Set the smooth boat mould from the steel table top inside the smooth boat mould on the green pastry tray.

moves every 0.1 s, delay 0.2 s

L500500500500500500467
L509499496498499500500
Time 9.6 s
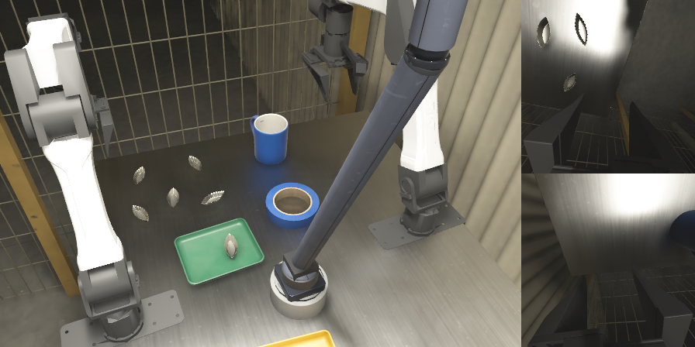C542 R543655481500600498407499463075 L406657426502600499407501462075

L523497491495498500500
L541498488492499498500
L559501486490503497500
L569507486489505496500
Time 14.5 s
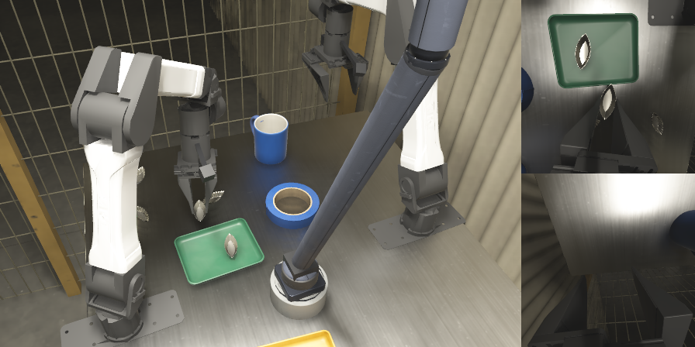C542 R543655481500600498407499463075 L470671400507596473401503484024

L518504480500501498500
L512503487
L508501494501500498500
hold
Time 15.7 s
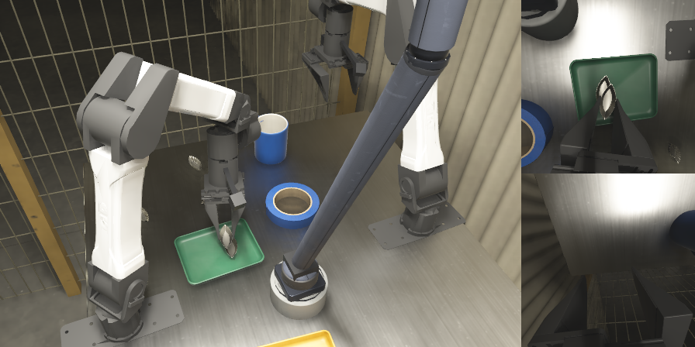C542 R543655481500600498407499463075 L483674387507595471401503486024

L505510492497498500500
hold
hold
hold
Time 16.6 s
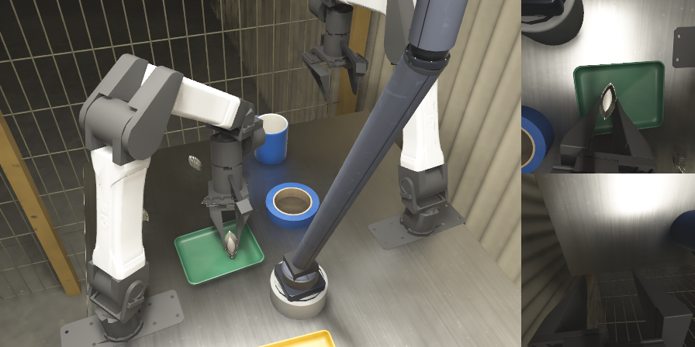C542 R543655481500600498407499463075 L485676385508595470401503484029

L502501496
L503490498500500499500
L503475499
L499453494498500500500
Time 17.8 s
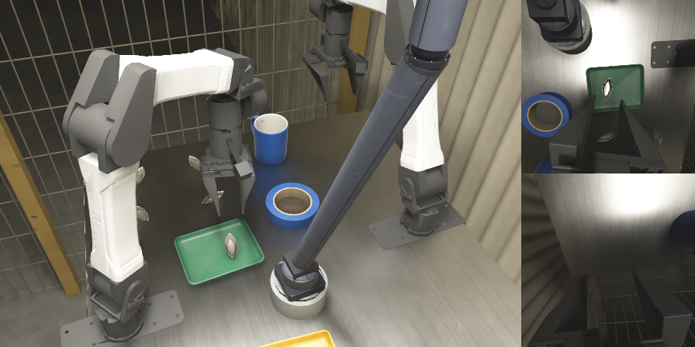C542 R543655481500600498407499463075 L485655386509595472401505484040

L503493498
hold
hold
hold
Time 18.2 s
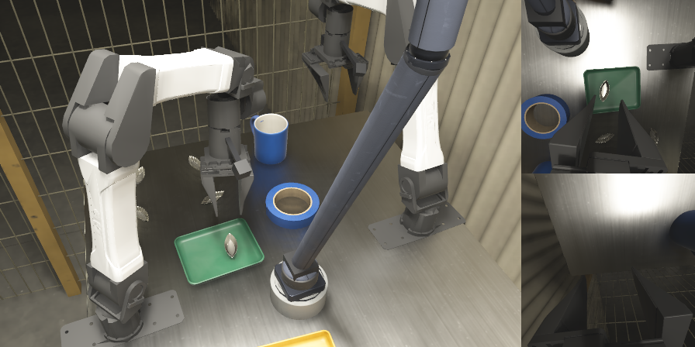C542 R543655481500600498407499463075 L484654384508595470401503484040

hold
hold
hold
hold
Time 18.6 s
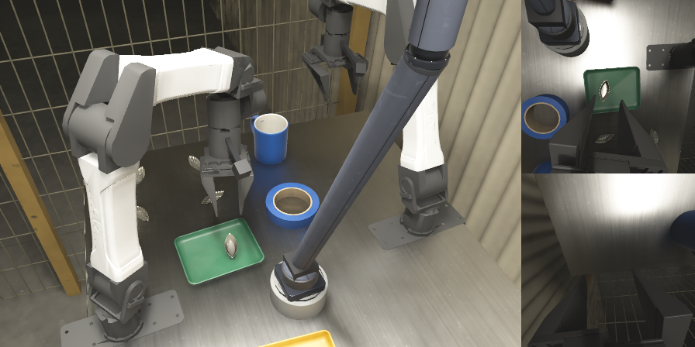C542 R543655481500600498407499463075 L484654384508595470401503484040

hold
hold
hold
hold
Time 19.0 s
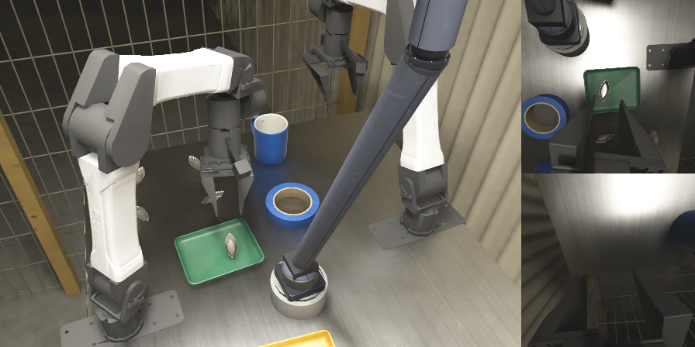C542 R543655481500600498407499463075 L484654384508595470401503484040

done
